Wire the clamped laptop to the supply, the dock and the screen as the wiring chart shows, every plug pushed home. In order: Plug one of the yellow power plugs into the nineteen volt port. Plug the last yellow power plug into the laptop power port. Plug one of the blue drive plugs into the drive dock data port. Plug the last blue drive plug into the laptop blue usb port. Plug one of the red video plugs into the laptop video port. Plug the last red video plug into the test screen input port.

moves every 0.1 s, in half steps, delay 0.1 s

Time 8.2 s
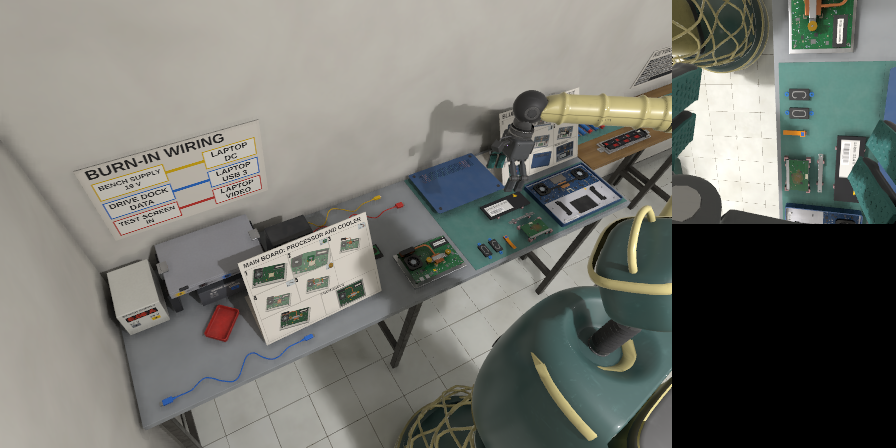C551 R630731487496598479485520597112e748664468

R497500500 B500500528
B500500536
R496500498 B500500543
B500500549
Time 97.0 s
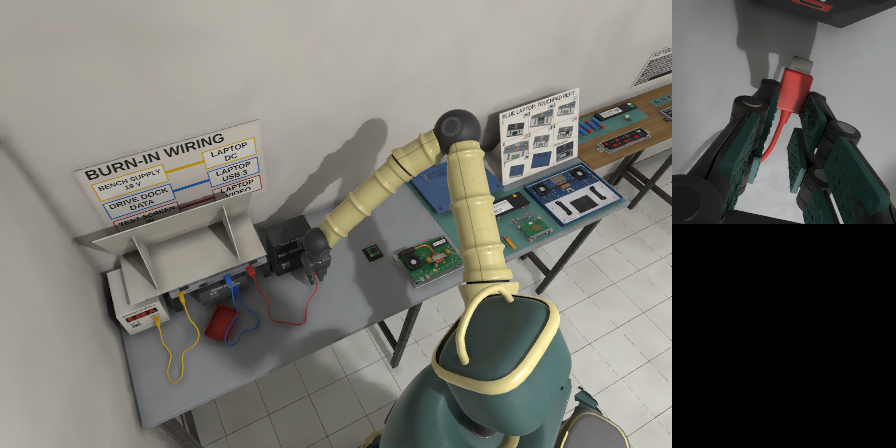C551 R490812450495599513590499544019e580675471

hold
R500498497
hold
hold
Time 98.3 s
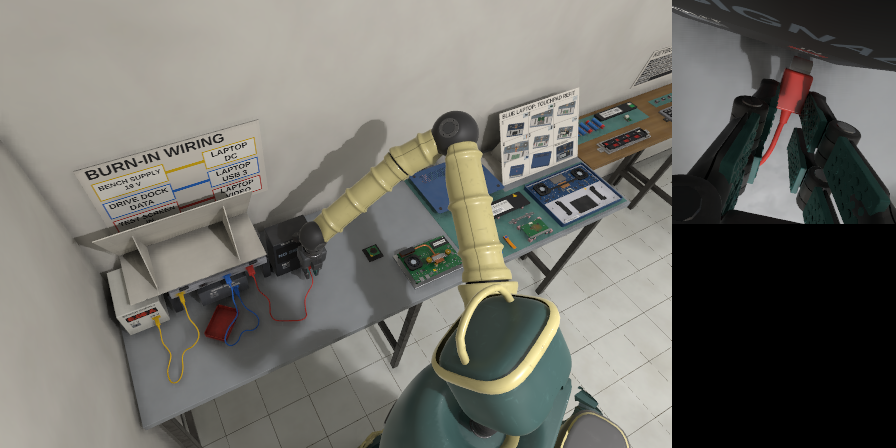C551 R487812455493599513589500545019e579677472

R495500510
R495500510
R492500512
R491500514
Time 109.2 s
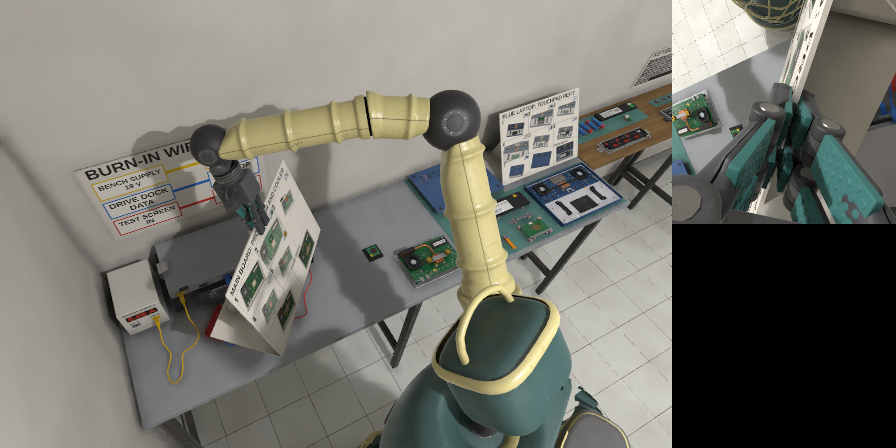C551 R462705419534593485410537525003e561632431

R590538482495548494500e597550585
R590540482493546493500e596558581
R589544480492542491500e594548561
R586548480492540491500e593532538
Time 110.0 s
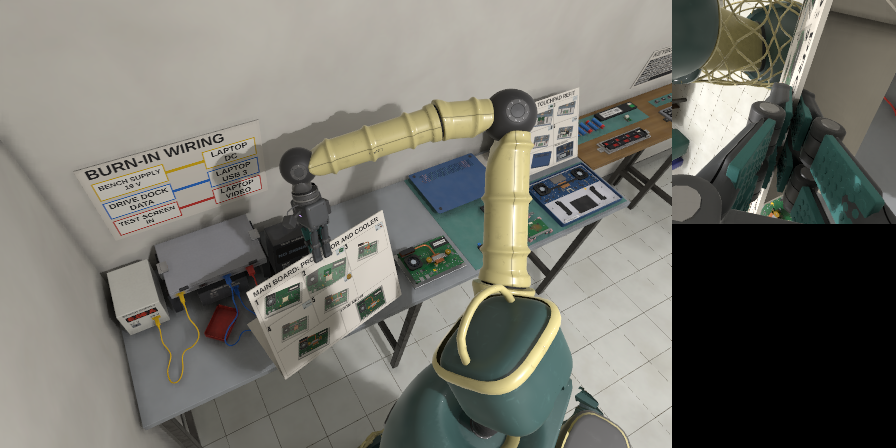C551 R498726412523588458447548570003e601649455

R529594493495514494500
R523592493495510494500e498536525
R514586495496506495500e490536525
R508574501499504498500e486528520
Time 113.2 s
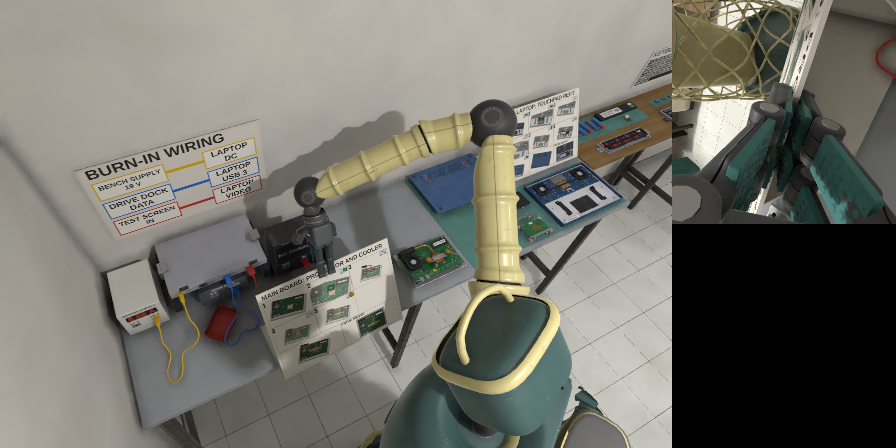C551 R499763425520584450459554574003e596663466

R476500548
R474500547e487514509
R474500547
R476500545
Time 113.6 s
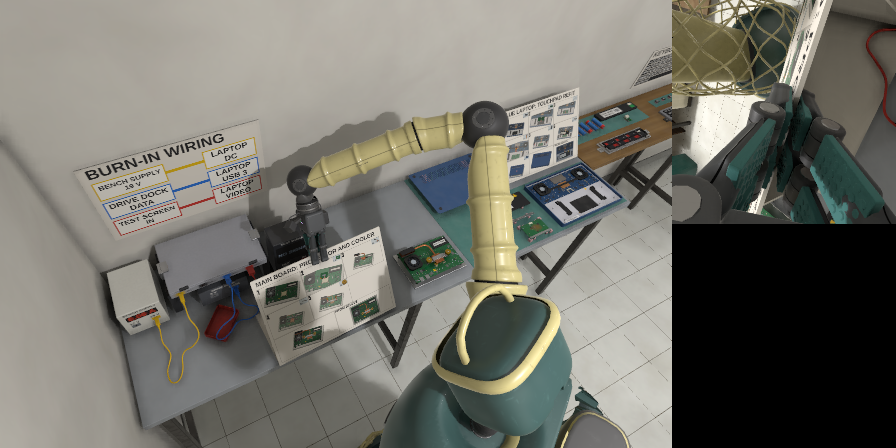C551 R494763436521584450459554573003e593665467

R481500536
R486500526
R492500515
hold
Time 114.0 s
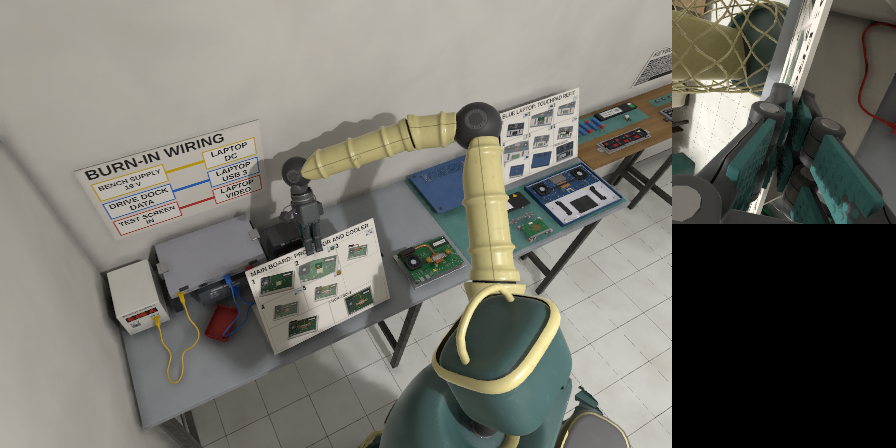C551 R490763443520584450459554574003e589667468

hold
R500500497
R500502497500500500524
hold
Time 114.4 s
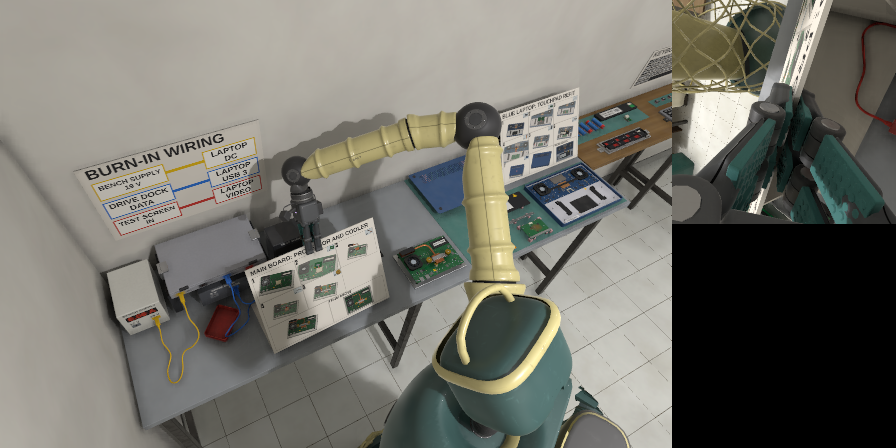C551 R490763443520584450459553574003e589667468

hold
hold
R499494501500500500505
R495476512
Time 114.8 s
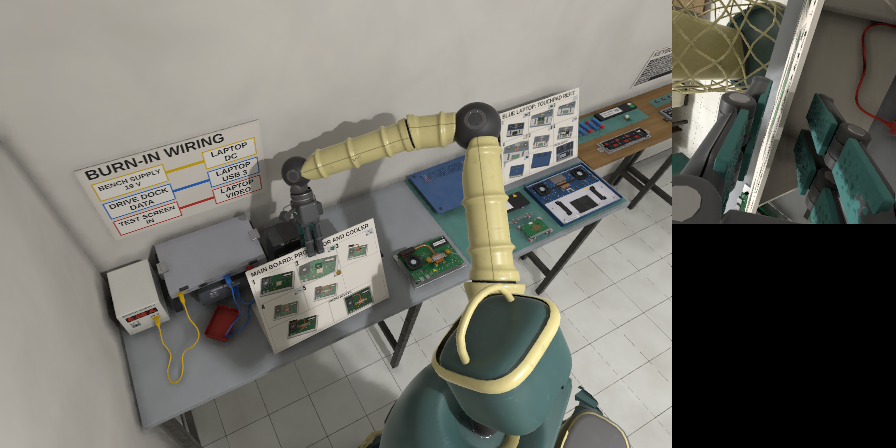C551 R490763443520584450459554574033e589667468

R490454522501500501510
R493422522505500503500
R500396516511500506510
R513390491518500511500e556454469
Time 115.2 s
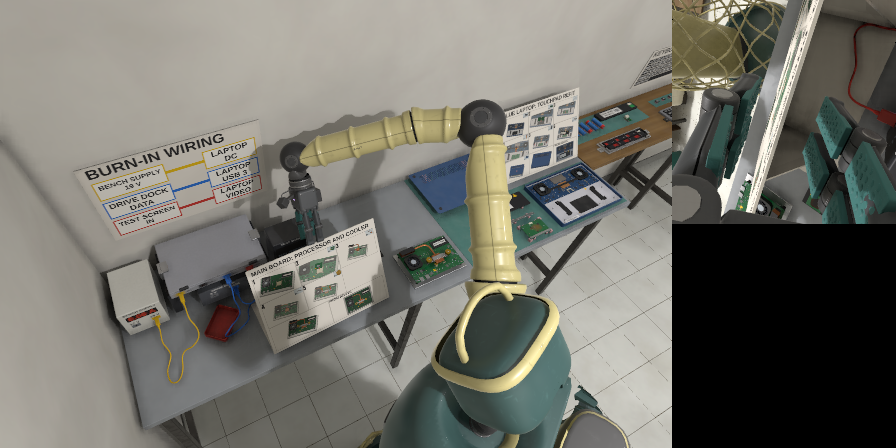C551 R488751448519586452458551575049e591664466

R523400472523500514505e569452466
R523424469521500511500e557460468
R514448477514500507500e535472477
R504476489
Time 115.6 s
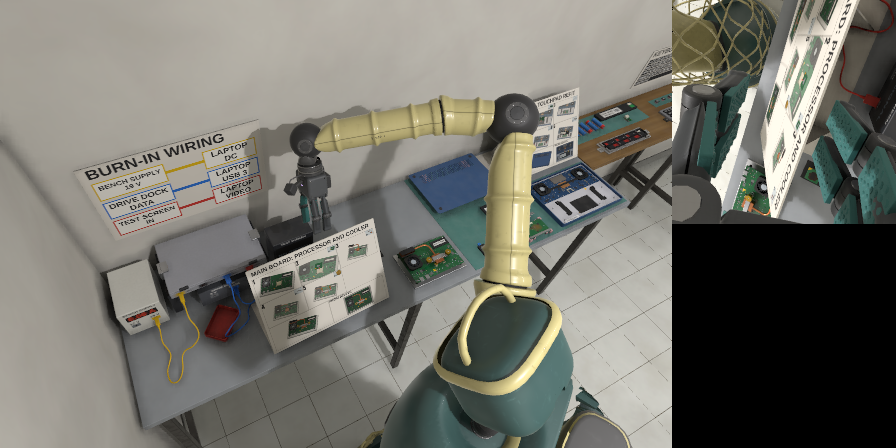C551 R493731443510593466454535582060e603654459

R500494497
R500500500
hold
hold
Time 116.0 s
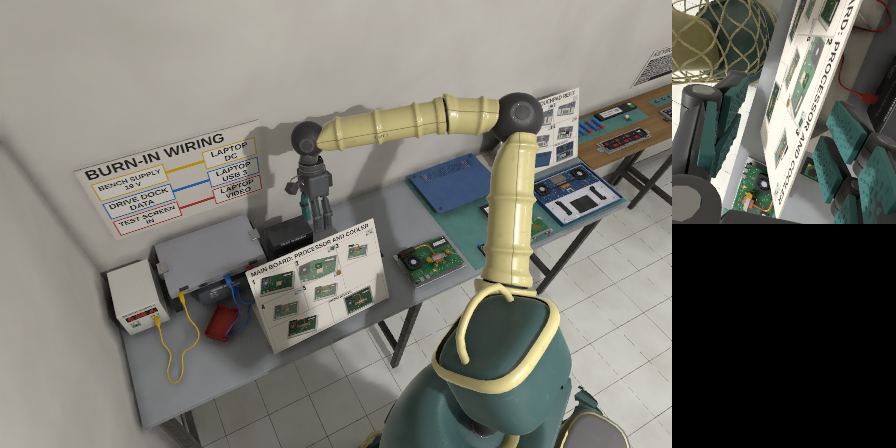C551 R493730443510594467454534582060e606652458

hold
hold
hold
hold
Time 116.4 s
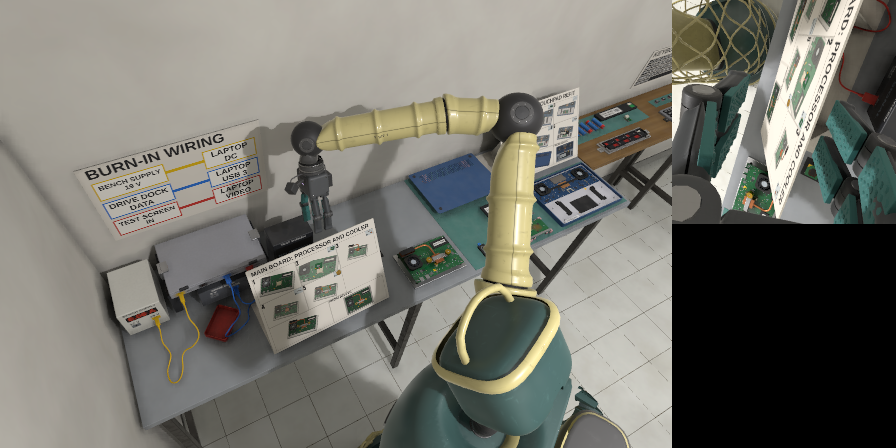C551 R493730443510594467454534582060e605652458

hold
hold
hold
hold
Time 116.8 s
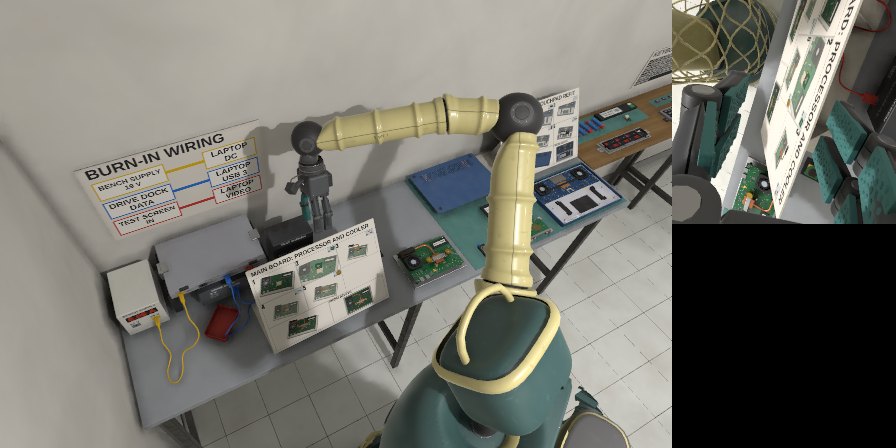C551 R493730443510594467454534582060e605652458

done
